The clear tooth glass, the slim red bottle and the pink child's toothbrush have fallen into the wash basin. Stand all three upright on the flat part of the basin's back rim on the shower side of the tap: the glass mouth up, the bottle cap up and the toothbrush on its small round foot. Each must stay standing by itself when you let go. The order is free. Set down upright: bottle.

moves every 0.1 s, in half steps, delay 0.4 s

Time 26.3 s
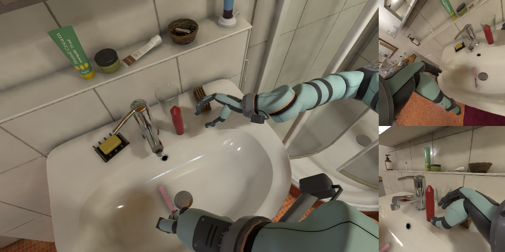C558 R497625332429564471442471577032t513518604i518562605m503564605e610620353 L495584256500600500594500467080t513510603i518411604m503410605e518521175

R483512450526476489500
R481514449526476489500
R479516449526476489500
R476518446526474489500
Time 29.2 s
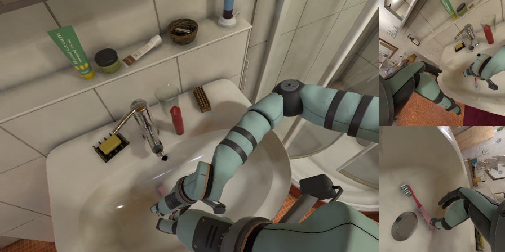C558 R470658285480593532415500448035t513516604i518563605m503564605e551608333 L495584256500600500594500467080t513510603i518411604m503410605e518521175

R494540514t500501500i500498500m500498500
R494532511t500504500
R497518506t500501500m500498500
Rt500501500
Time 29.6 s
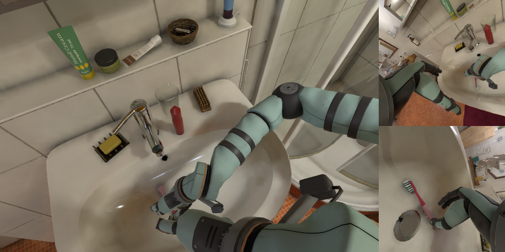C558 R469663286481593532414500449035t513516604i518563605m503564605e552610333 L495584256500600500594500467080t513510603i518411604m503410605e518521175

R503498500t500505500i500496500m500498500
Rt500504500m500495500
Ri500496500
Rt500503500i500496500m500495500
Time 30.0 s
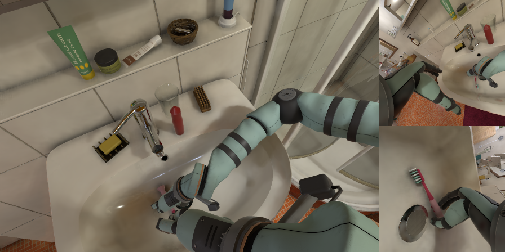C558 R467670289481593532414500449031t513518604i518561605m503562605e552614331 L495584256500600500594500467080t513510603i518411604m503410605e518521175

Ri500496500m500495500
Rt500503500i500496500m500495500
Rt500503500i500496500m500495500
Rt499503500i500496500m500495500
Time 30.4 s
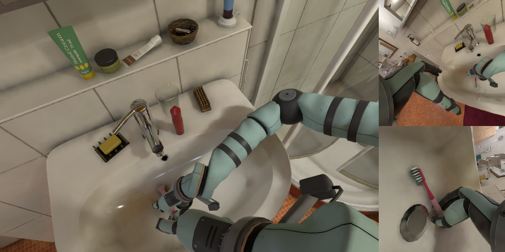C558 R467671289481593532414500449024t513521604i518558605m503558605e552614331 L495584256500600500594500467080t513510603i518411604m503410605e518521175

Rt499503500i500496500m500497500
Rt500499500i500495500m500500499
Rt500502499i500499499m500498499
Rt501507499i500498499m500497499
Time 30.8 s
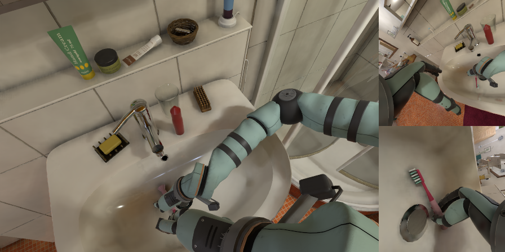C558 R467671289481593532414500449016t513524604i518553605m503552605e552614331 L495584256500600500594500467080t513510603i518411604m503410605e518521175

Rt501512497i499496498m500496499
R501494499t501512497i499494498m500496499
R503480497m500495498
R503462494i500493498
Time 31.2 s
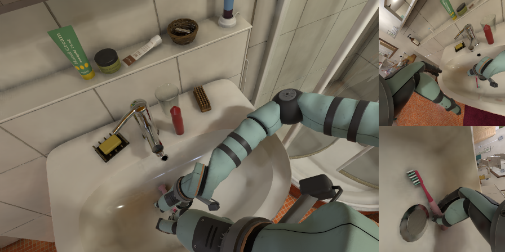C558 R467671289481593532414500449014t513523605i518550605m503550605e552614331 L495584256500600500594500467080t513510603i518411604m503410605e518521175

R503442494m501495498
R504434493e493462510
R504456496
R503482497
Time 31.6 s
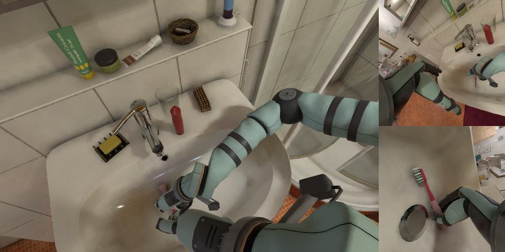C558 R468669289481593532414500449012t513526604i517550605m503550605e552613332 L495584256500600500594500467080t513510603i518411604m503410605e518521175

hold
hold
hold
hold
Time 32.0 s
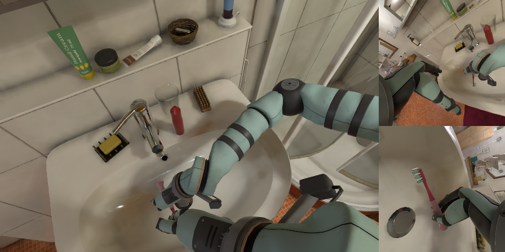C558 R468658288481593532414500449011t513526604i518550605m504549605e551607334 L495584256500600500594500467080t513510603i518411604m503410605e518521175

R503496500
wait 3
R514476506493506501500
R525454512486514505500
R532440519480518508500
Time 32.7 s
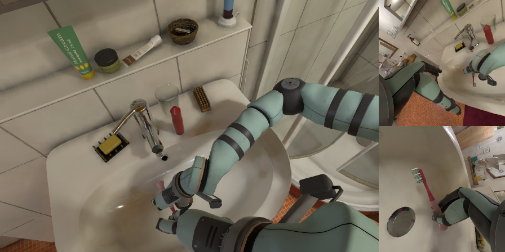C558 R468658288481593532414500449011t513526604i518550605m504549605e551607334 L495584256500600500594500467080t513510603i518411604m503410605e518521175

R538436528476520509500
R539436532473522509500
R539440532473524509500
R536448535473524509500
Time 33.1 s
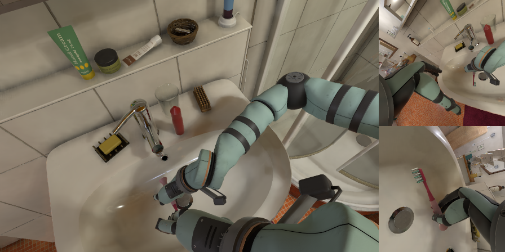C558 R471652290480594526411494455011t513526604i518550605m504549605e554605337 L495584256500600500594500467080t513510603i518411604m503410605e518521175

R535454536472522508500
R533458538473522509500
R533462540474524508500
R532466542474524508500
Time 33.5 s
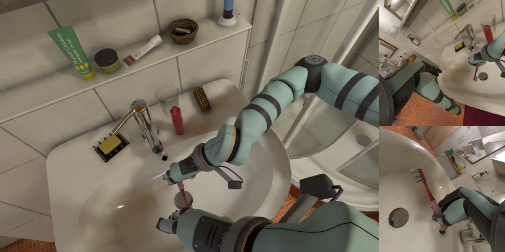C558 R480639296476596511406480473011t513526604i518550605m504549605e565602347 L495584256500600500594500467080t513510603i518411604m503410605e518521175

R530472540473522509500
R527476540473522509500
R526480542476522509500
R523484542476522509500e551490512
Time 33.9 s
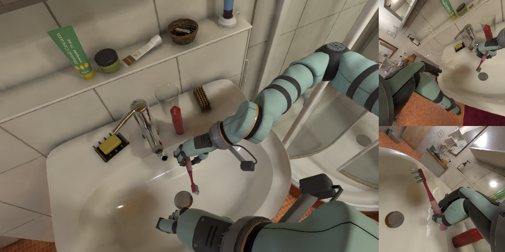C558 R486630305470595496405470495011t513526604i518550605m504549605e578599354 L495584256500600500594500467080t513510603i518411604m503410605e518521175

R522488543473524509500e548490510
R520490541473524509500
R519492540476522509500
R516496540476522509500
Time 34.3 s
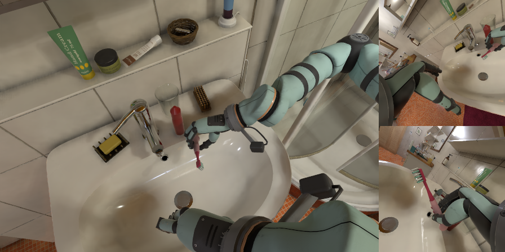C558 R492626314461591483408464518011t513526604i518550605m504549605e591597358 L495584256500600500594500467080t513510603i518411604m503410605e518521175

R512498538473524509500
R510502537473524509500
R508504534474524511500t499511497i500494498
R506504533474524511500
